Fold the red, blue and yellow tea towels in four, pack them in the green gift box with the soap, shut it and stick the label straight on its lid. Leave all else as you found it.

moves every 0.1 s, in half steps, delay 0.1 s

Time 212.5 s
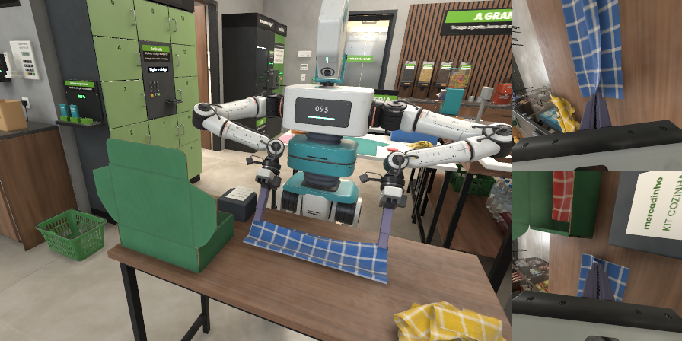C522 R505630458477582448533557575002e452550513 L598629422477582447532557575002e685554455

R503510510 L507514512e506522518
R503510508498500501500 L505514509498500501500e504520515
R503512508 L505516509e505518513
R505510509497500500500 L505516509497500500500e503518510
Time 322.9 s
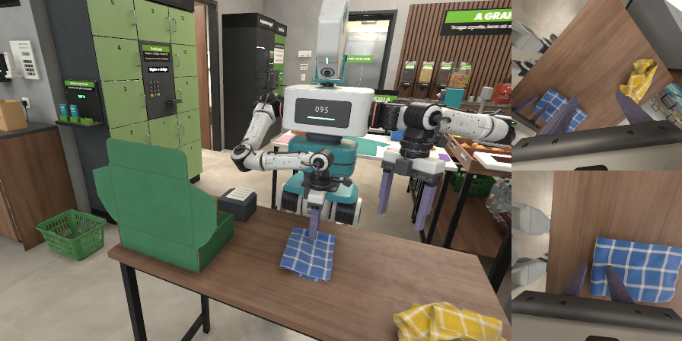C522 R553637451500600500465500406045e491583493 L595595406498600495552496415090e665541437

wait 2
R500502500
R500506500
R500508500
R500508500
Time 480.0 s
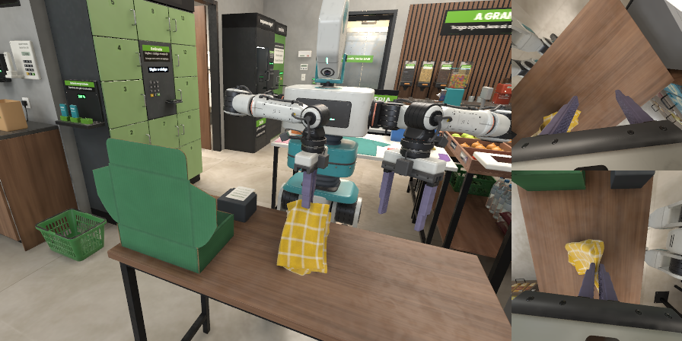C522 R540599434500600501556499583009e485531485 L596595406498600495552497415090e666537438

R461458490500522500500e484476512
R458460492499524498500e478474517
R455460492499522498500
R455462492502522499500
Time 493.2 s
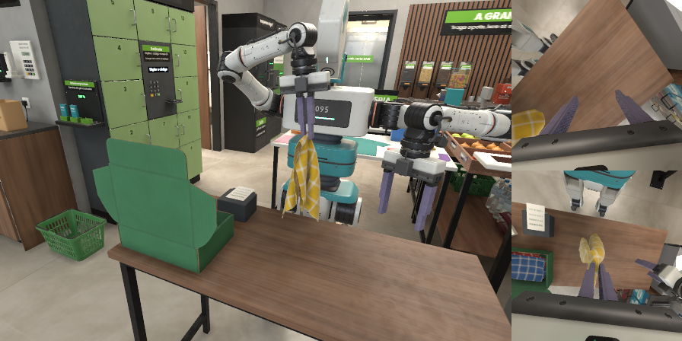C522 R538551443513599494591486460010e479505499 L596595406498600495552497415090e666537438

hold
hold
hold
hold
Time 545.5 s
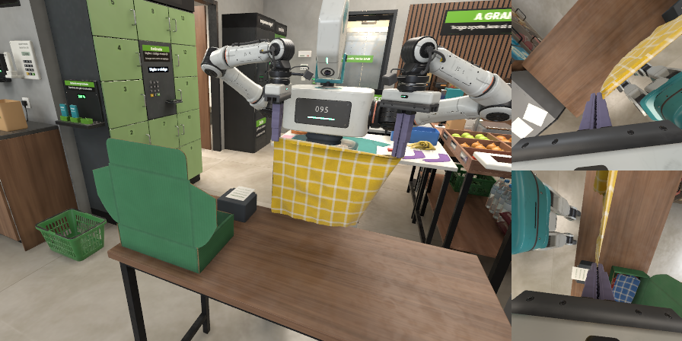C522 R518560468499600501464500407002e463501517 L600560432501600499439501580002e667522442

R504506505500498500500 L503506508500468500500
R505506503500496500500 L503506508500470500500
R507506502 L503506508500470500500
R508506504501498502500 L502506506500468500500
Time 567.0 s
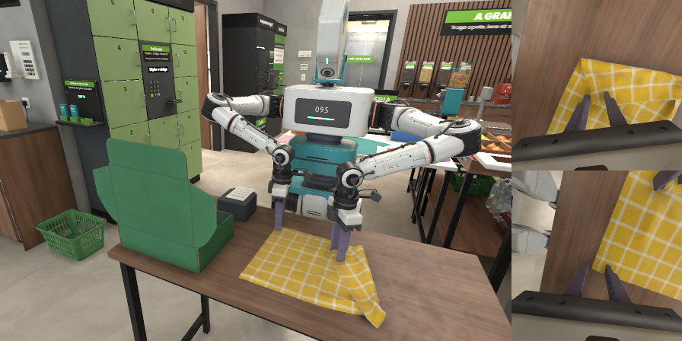C522 R524638463500600500477500403040e465538497 L566638425500600500515500401035e636544427

hold
hold
L500500500500500500497
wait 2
L500500500500500500496
L500500500500500500509
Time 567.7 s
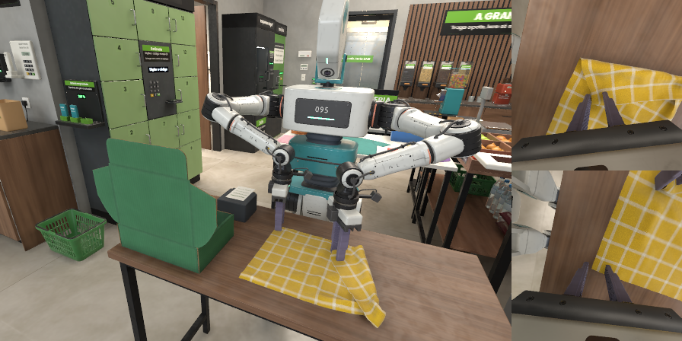C522 R524638463500600500477500403040e465538497 L566638425500600500515500401026e636544427

hold
hold
L500500500500500500496
hold
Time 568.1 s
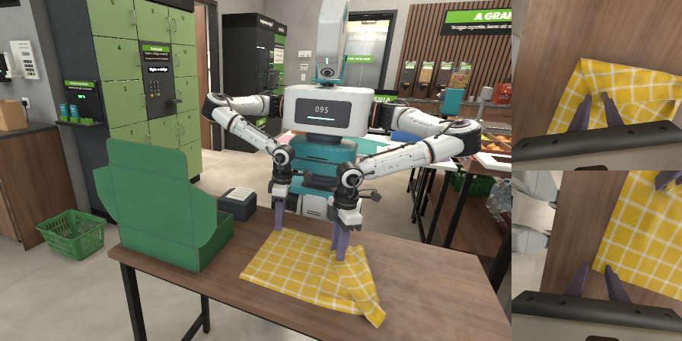C522 R524638463500600500477500403040e465538497 L566638425500600500515500401028e636544427

hold
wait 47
L500500500500500500493
hold
hold
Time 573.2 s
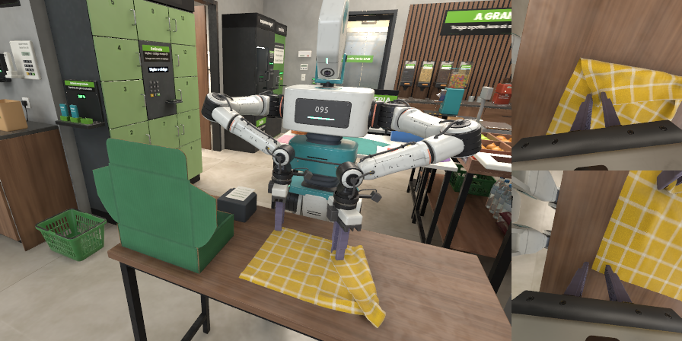C522 R524638463500600500477500403040e465538497 L566638425500600500515500401020e636544427

hold
L500500500500500500497
hold
L500500500500500500496
hold
L500500500500500500494
hold
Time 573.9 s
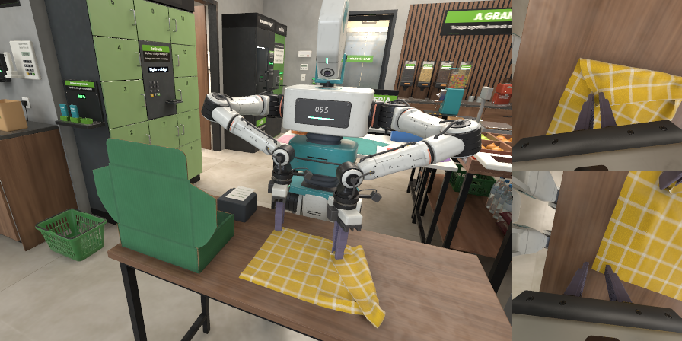C522 R524638463500600500477500403040e465538497 L566638425500600500515500401012e636544427

L500500500500500500494
L500500500500500500494
L500500500500500500494
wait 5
L503492500
L504484502
L504480502500500503500
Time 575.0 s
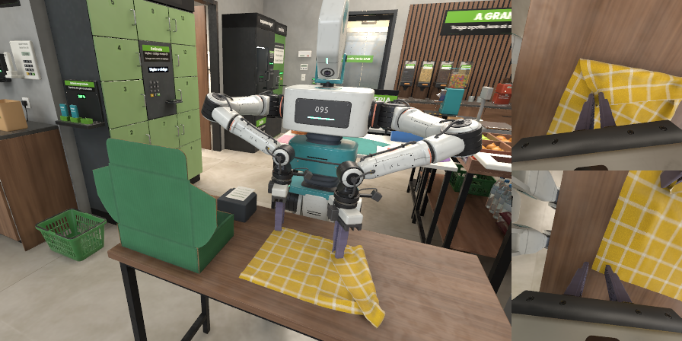C522 R524638463500600500477500403040e465538497 L566637425500600500515500401011e636544427

L504480502
L506480501
L506480501
L506482501
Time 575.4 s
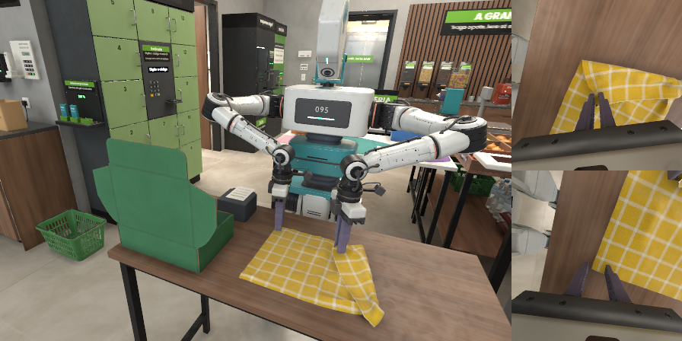C522 R524638463500600500477500403040e465538497 L567633425499600500515500401011e639542428

L504482499
L503488500
hold
hold
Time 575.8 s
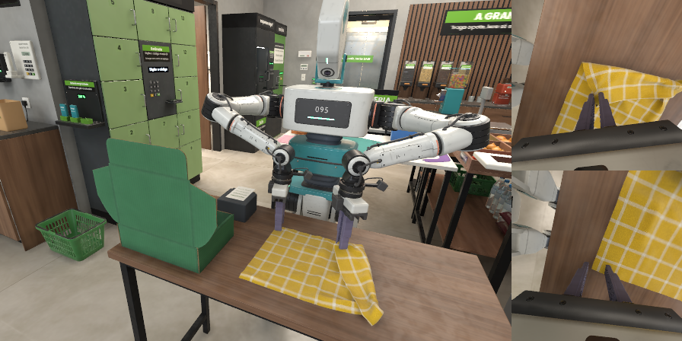C522 R524638463500600500477500403040e465538497 L568630425499600500515500401011e641540428

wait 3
R500504500
R500506500
R500506500
R500504500
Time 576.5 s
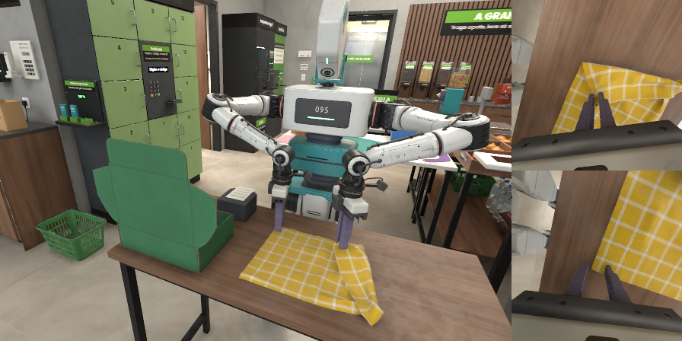C522 R524638463500600500477500403040e465539497 L568630425499600500515500401011e641540428

R500504500
R500506500
hold
R500502500
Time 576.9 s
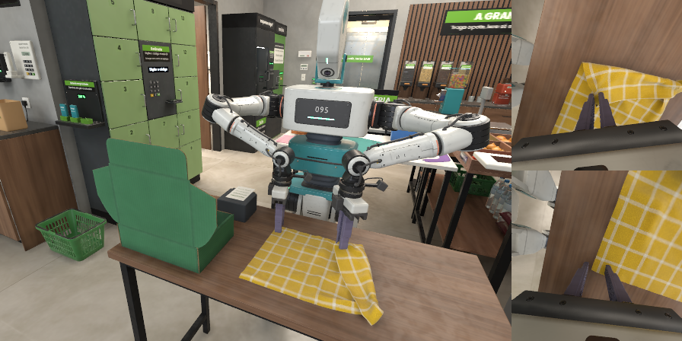C522 R524639463500600500477500403040e465539497 L568630425499600500515500401011e641540428

hold
R500504500500500500494
hold
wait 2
R501504502502500499495
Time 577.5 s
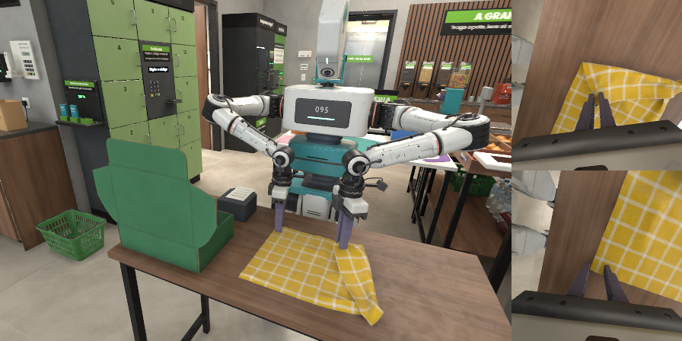C522 R524640463500600500477500403034e465539497 L568630425499600500515500401011e641540428

R500506503
R501506504502500499494
hold
R501504507503500500494
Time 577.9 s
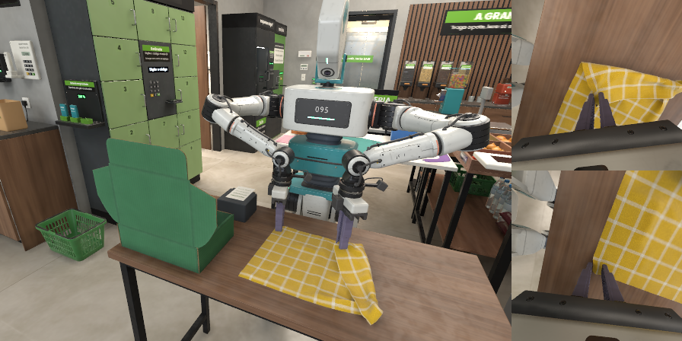C522 R524640463500600500477500403023e465539497 L568630425499600500515500401011e641540428

hold
R499506506500500500494
R501506504
R501506507502500499496
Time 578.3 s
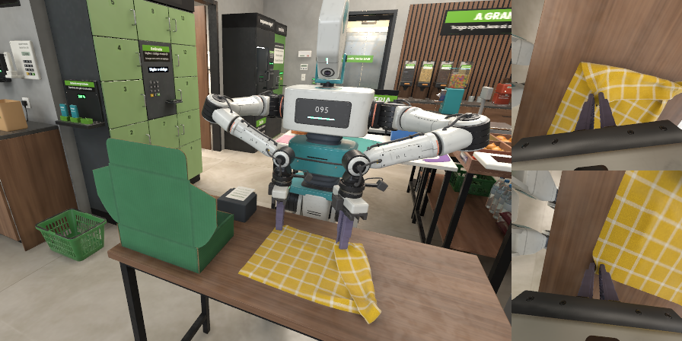C522 R524640464500600500477500403012e465539497 L568630425499600500515500401011e641541428

hold
R499506506
R501506507
R501508507
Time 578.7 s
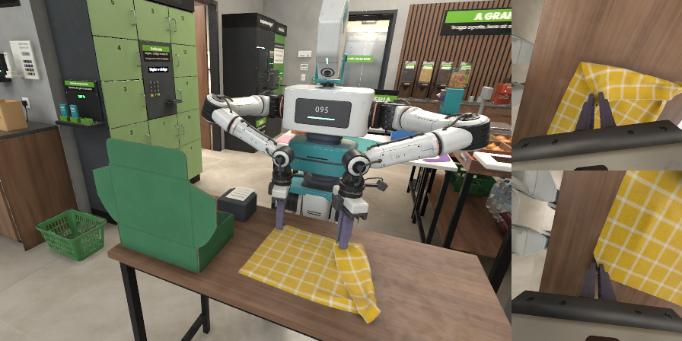C522 R525640464500600500477500403007e465539497 L568630425499600500515500401011e641540428

hold
hold
R499506506
hold
R499508506
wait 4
R500502503
R498504504
R500506503501500502495
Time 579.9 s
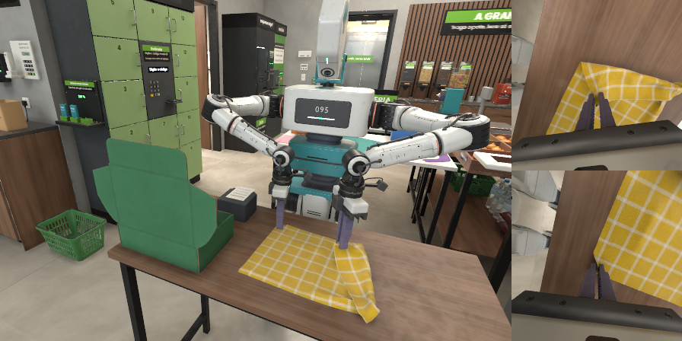C522 R525639465500600500477500403006e465540497 L568630425499600500515500401011e641541428

hold
R498504504
hold
hold
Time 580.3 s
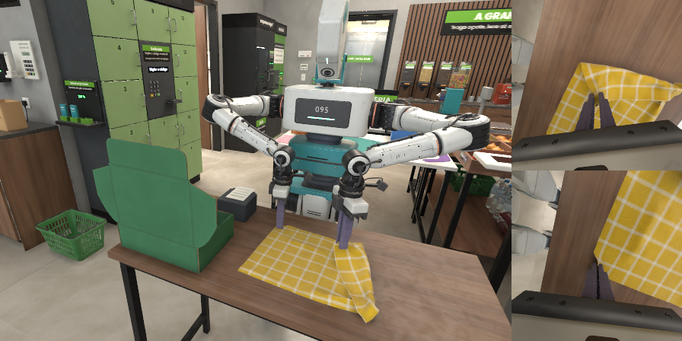C522 R525639465500600500477500403002e465539497 L568630425499600500515500401011e641540428

hold
hold
R498492501 L508488501500492500500
R497482500 L516476500500486500500
R498476497502500499500 L520472502499482498500
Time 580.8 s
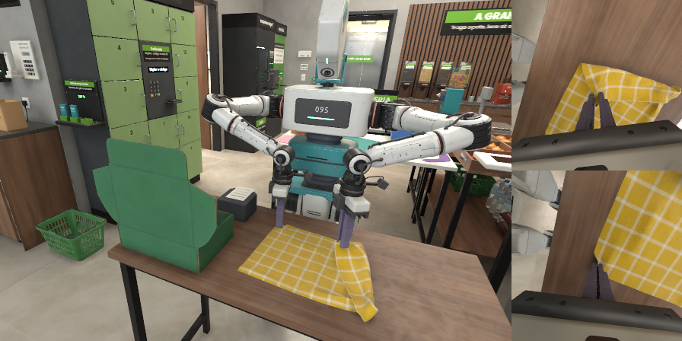C522 R524638465500600500477500403002e465538497 L570627425499600500520500402011e643539428

R498476497 L520472502499482498500
R498476497 L521472501502482499500
R498476497 L521472501502482499500
R498474497500502500500 L520474502500482500500
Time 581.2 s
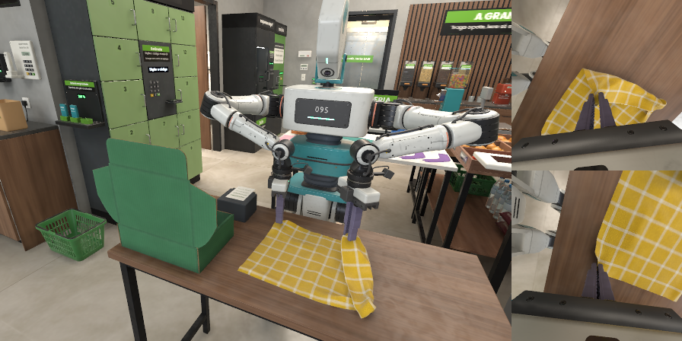C522 R524632464500600501477501403002e464536499 L575621426500600500534500406011e648537430

R496474498 L518472501500482500500
R493470498 L520470500502476499500
R493466498 L522470498502470499500
R493464498e495478509 L520470497500468500500
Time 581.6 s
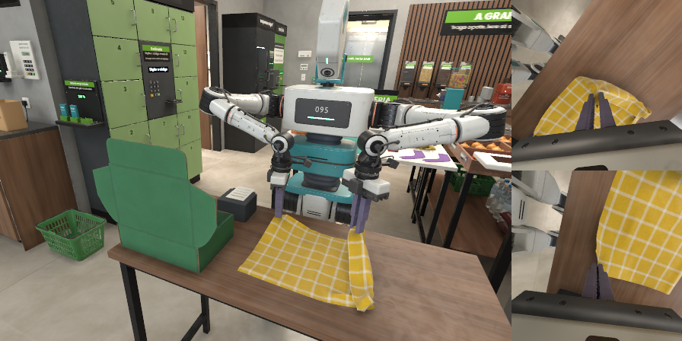C522 R523625464500600500476501403002e462532501 L579614426500600500551500414011e653534432

R493464498e499472508 L519468498500466500500
R493464498e497478510 L518468496500466500500e517482509
R493464498 L519468495499468498500
R494464499 L520468497500468497500
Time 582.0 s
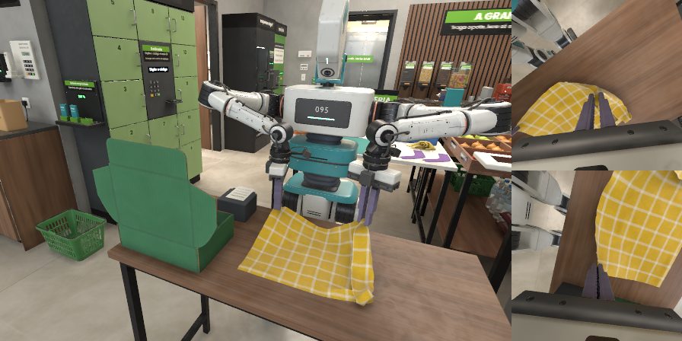C522 R521618463500600501476501403002e462528502 L583608425500600500569500428010e656532433

R493464501 L520470497502466499500
R492464499501502502500 L519468495500466500500
R493464498 L519468498500468500500
R493464498 L519468498500468500500
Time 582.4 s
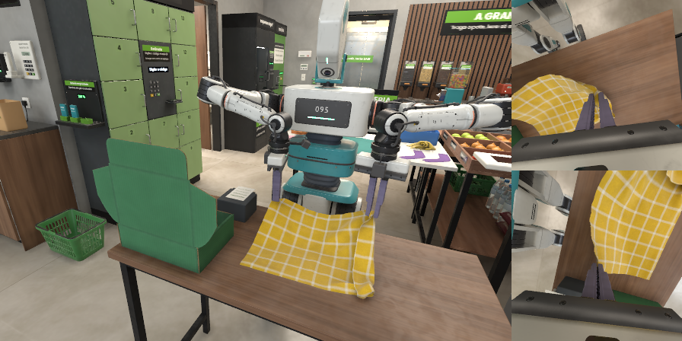C522 R520610463500600501475501403002e460525505 L587601424500600500585500448010e660529436

R493464498 L520468497500466500500
R493464498 L520468497500466500500
R493464498502502499500 L518468496500468500500
R493462498 L516468498500468500500e511484511
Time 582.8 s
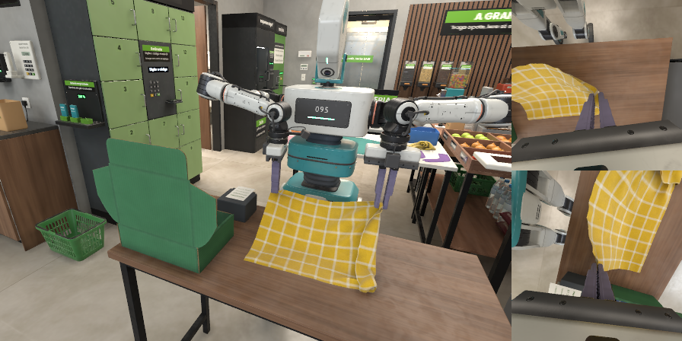C522 R518602463500600501475501403002e460521507 L591594424500600500596500471010e665528438

R493462498500502500500 L512470499500466500500
R494462499500502500500e501478512 L510468500500466500500
R493462498500502500500 L510468500500468500500
R493462498500504500500 L512468499502468499500
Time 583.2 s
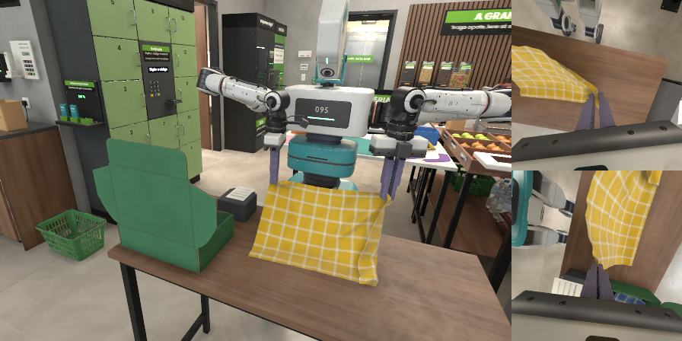C522 R517592462500600501473501404002e460516510 L594586424500600500600500500010e667524441

R493462498 L509468498502468499500
R493462498500502500500 L509468498499466498500
R494464499 L510468500499466498500
R495464497500504500500 L510468500500468500500
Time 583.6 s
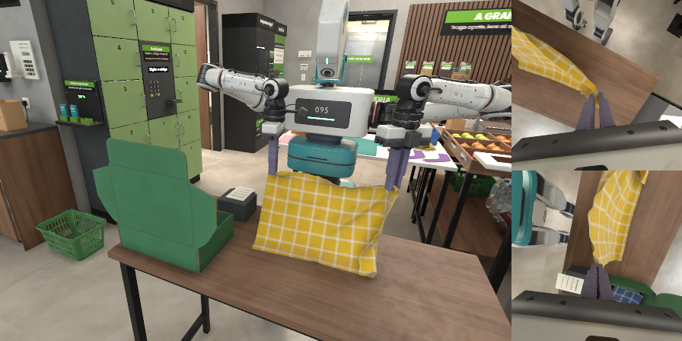C522 R515585462501600501471501404002e459514512 L596579423501600500597499523009e668523442

R495462497 L509468498500468500500
R493462498501502502500 L512470499500466500500e507484509
R493462498501502502500 L510470500500466500500
R494462499500504500500 L510468500500468500500
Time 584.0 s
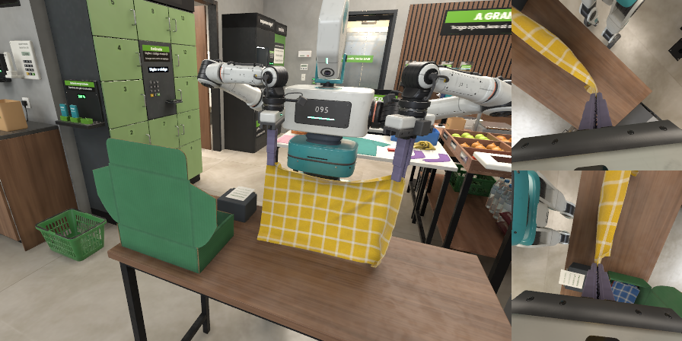C522 R514575461500600501469501405002e460510513 L599571423500600500587500550003e669519444

R494464499 L509468498500468500500
R494468499500502500500 L509472498500468500500
R496472498500504500500 L507478499500470500500
R497474500 L505482496500472500500
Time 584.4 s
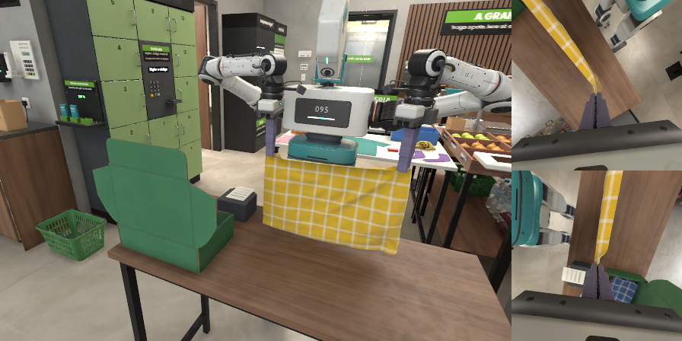C522 R513569461501600500467501406002e461508514 L600566423500600500574500567003e670518445

R497476500501504502500 L505482496500472500500
R497476500 L506480498500470500500
R496476501500504500500 L506480498500470500500
R496474501e505486509 L506480498499472498500
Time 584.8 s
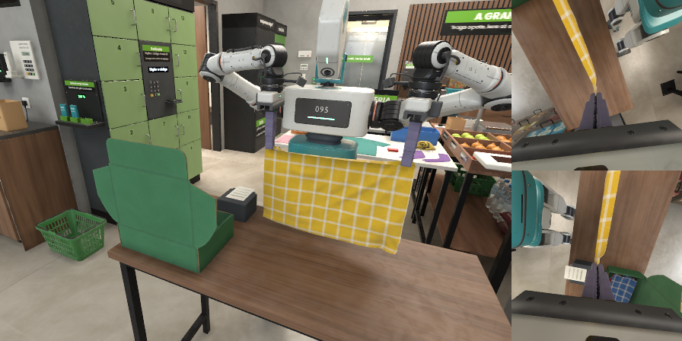C522 R512563461500600501464501407002e462506515 L602561422500600500555500584003e670516446

R496476501500502500500 L504482499499474498500e502486509
R498486501501502502500 L503490498500484500500
L502496499500494500500
hold
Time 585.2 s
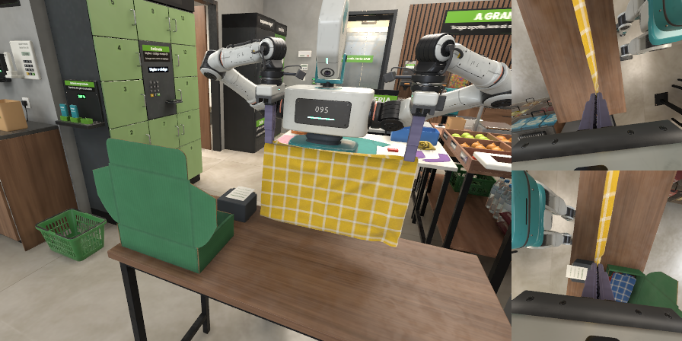C522 R512559461500600501463501407002e463504516 L602559422500600500543500590003e669514447

hold
hold
hold
hold
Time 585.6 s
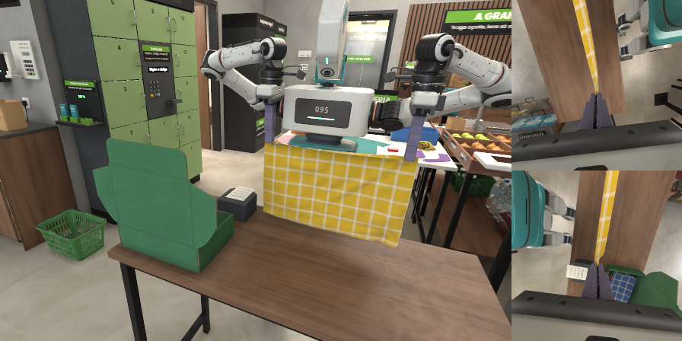C522 R512559461500600501463501407002e463504516 L602558422500600500543500590003e669514447

hold
hold
hold
hold
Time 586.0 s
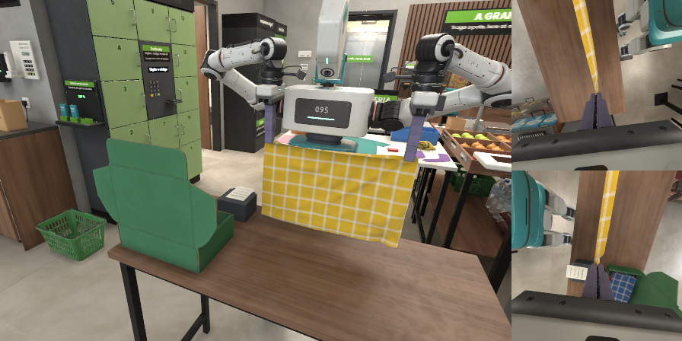C522 R512559461500600501463501407002e463504516 L602559422500600500543500590003e669514447

hold
hold
hold
hold
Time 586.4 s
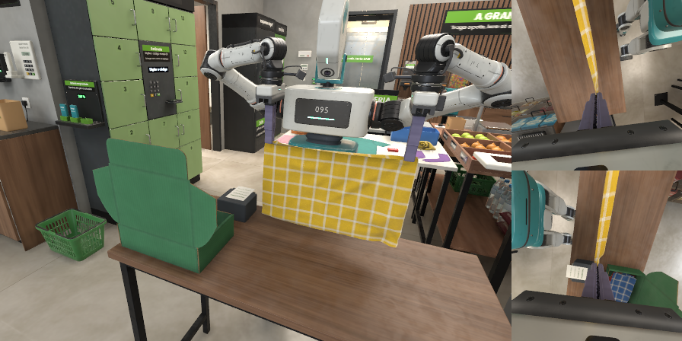C522 R512559461500600501463501407002e463504516 L602559422500600500543500590003e669514447

hold
hold
hold
hold
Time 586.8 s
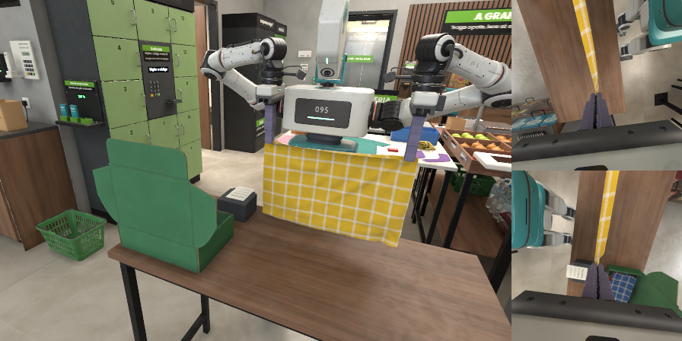C522 R512559461500600501463501407002e463504516 L602559422500600500543500590003e669514447

hold
hold
hold
hold
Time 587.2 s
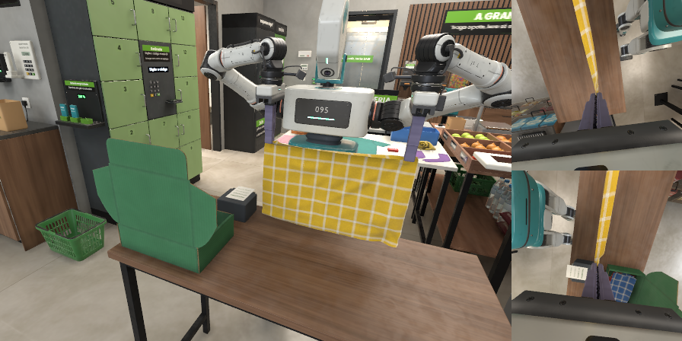C522 R512559461500600501463501407002e463504516 L602559422500600500543500590003e669514447

R501508504500502500500 L502508503
R502514509 L503516508500498500500
R502516509498502501500 L503520508500496500500
R502518509498504501500 L503520508500496500500
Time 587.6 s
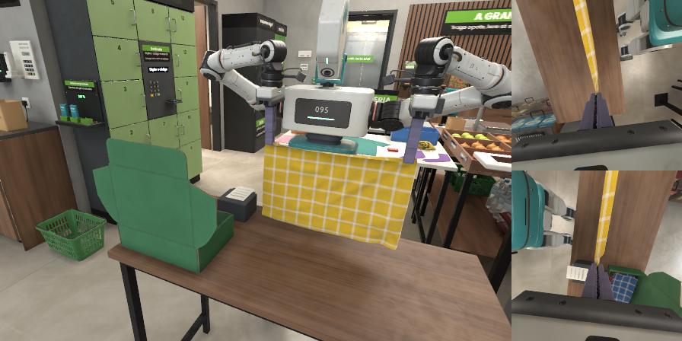C522 R512561462500600501462501407002e462504516 L603561423500600500543500590003e670515447

R503518510 L505518509500496500500
R503516510500502500500 L505518506
R501516504 L504518502
R499516498 L500516497
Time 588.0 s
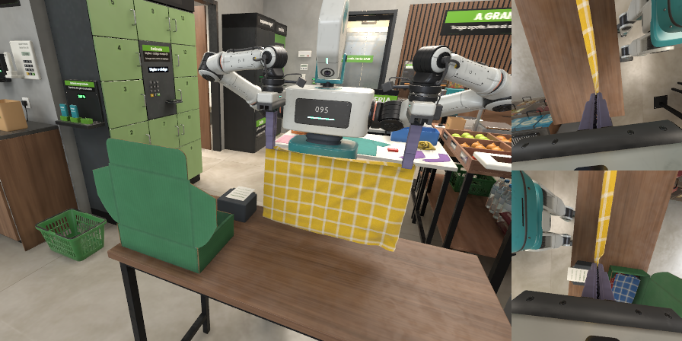C522 R513565464500600500460500408002e461505517 L603565425500600500541500591003e672517447

R498516494 L499514496
R496514495 L499514496
R498514497 L499516496
R496516495 L498516494
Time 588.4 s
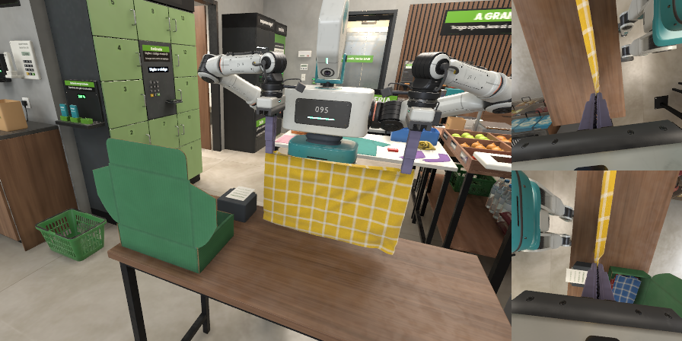C522 R513568463500600500460500408002e460507517 L603568424500600500541500591003e673518447

R494518489 L496516488
R492520483 L492518483
R491520482 L492522481
R490520480 L494522479499498498500
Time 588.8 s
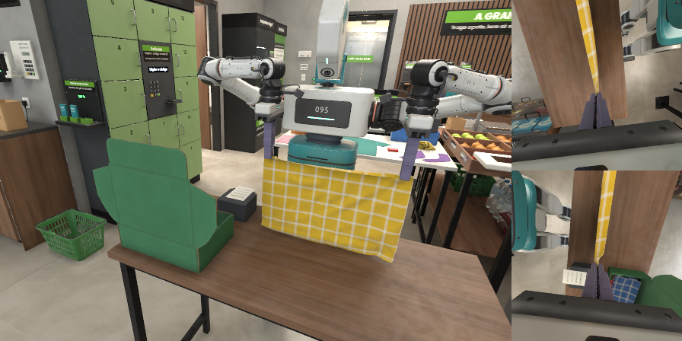C522 R511573460500600500460500408002e460509515 L602573421500600500541500591003e671519445

R491520479 L492520481
R491520479 L491520479
R490522477498500501500 L492522476
R487524474 L490524475498500501500
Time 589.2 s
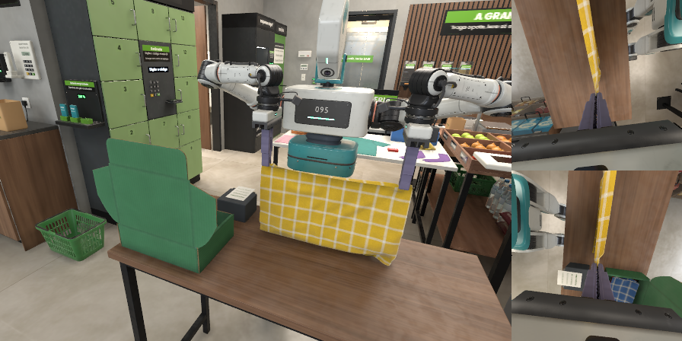C522 R510577456500600500460500408002e460511513 L600577417500600500540500592003e669520444

R486524473497500502500 L488524471497500502500e489500493
R486524473 L488524471496500501500
R486524473497500502500e504506492 L489524473496500501500
R488526471497502502500e504506492 L488524471496500501500
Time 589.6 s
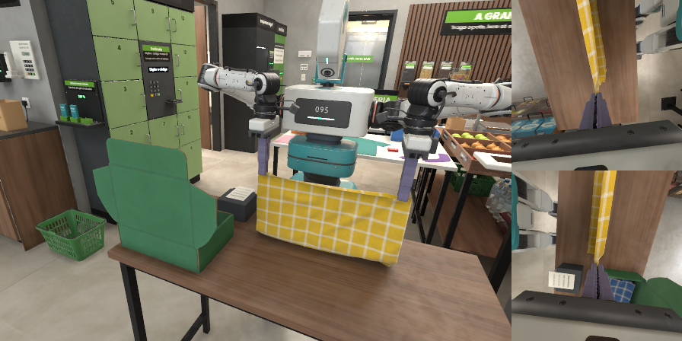C522 R507583450499600498460498408002e460514510 L597583411499600498540502592003e667521442

R488524471497500502500e503508490 L488524471496500501500
R486524473497500502500 L489524473
R486524473496500501500 L489524473497500502500
R489524473496500501500 L489524470497500502500
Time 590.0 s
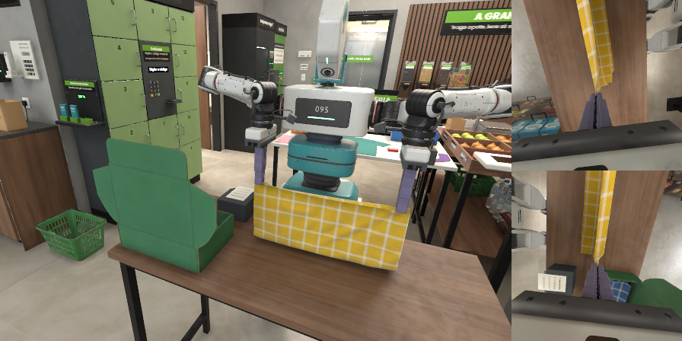C522 R504588444498600496460495408002e461516508 L595588405499600496540504592003e664522439

R489524473497500502500 L489524470496500501500
R488524471497500502500 L489524473496500501500
R485524471494500502500 L488524471494500502500
R485524471492500503500 L487522470492500503500
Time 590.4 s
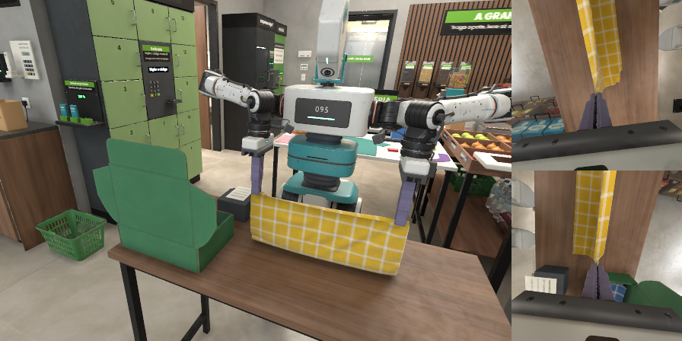C522 R501594437497600493460492409002e462520504 L592594397497600493540508591003e660524437

R487524470491500505500 L488522471491500505500
R487522470491502505500 L489522470490500503500
R487522470491502505500 L489524470490500503500
R487524470491500505500 L487524470491500505500
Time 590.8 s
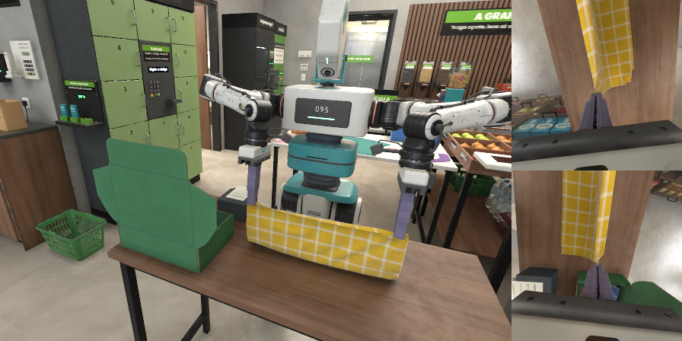C522 R499599431495599487460486409002e463522503 L589599392495599487540514591003e659526436

R487522470491500505500 L487522470491500505500
R485522471491500505500e503506495 L488522471491500505500e492502496
R487522470491500505500e503508495 L488522471491498505500
R488520471491500505500e503508495 L488520469490498503500
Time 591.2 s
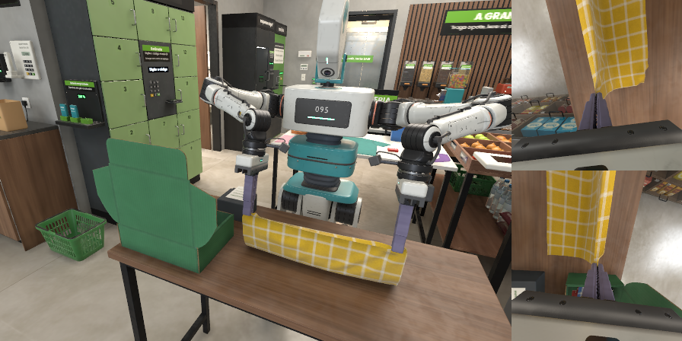C522 R496604424492598481461479410002e464525501 L586604385491598481539521589003e657528435

R487514470488500504500e502506496 L488514469488500504500
R487506470485500507500e500502500 L488506471487500505500
R486502473485500507500e498500501 L488502471485500507500
R488502471485500507500 L489502470485500507500
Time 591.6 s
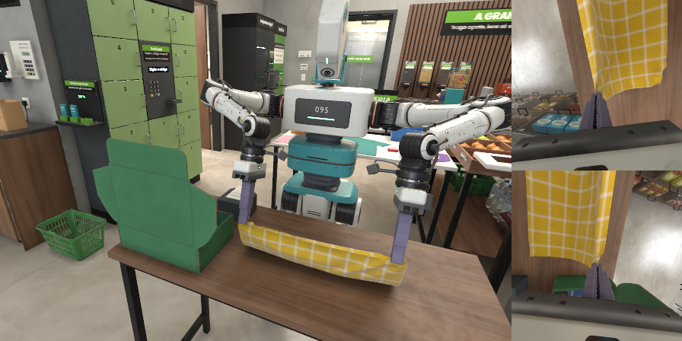C522 R493607417487595471462468413002e464526500 L583607378487595471538532587003e656529434

R487502470485500507500 L489502470485500507500
R487502470485500507500 L489502470485500507500
R485502471485500507500 L488502471485500507500
R487502474487502505500 L488500471487500505500
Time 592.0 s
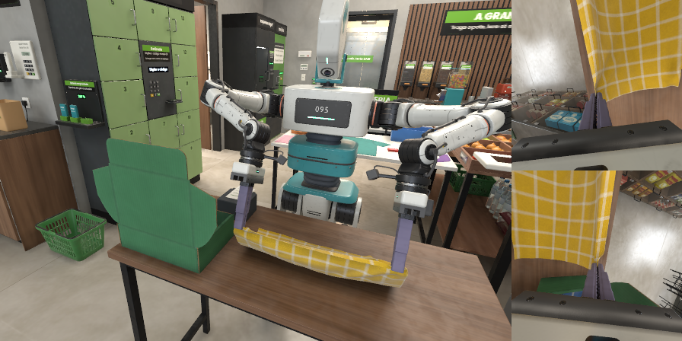C522 R490607410483590460464457417002e464528500 L580607371483590460536543583003e656531434

R492500483491500505500 L492500483491500502500
R496498495497500502500 L498500494496500501500
R498500501
hold
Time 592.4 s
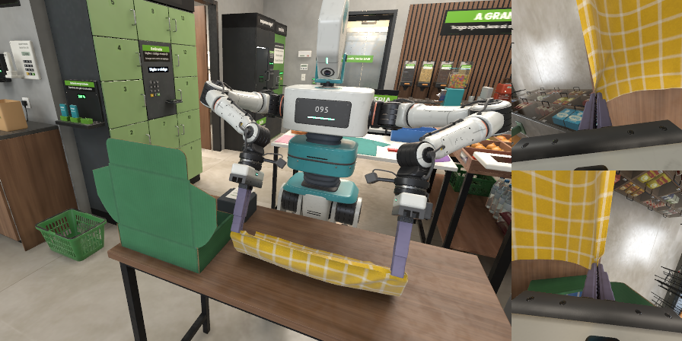C522 R489607408481588457465453419002e464528500 L579607369481588457536547581003e656532433

R500500500
hold
R500500503 L502500503
R503500510 L505502513
R508502519501498502500 L510502523
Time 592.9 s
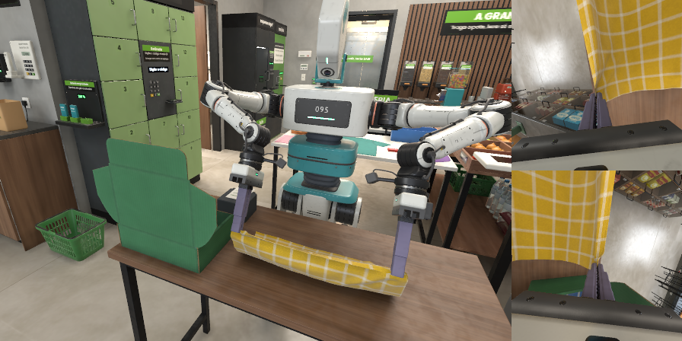C522 R489607409481588457465453419002e464528500 L579607369481588457536547581003e657532434

R510504525e493490511 L511502527
R510504525500498503500e493490511 L512504529
R510504525501498502500e493492511 L512504529
R510504525501498502500e493492511 L512504529
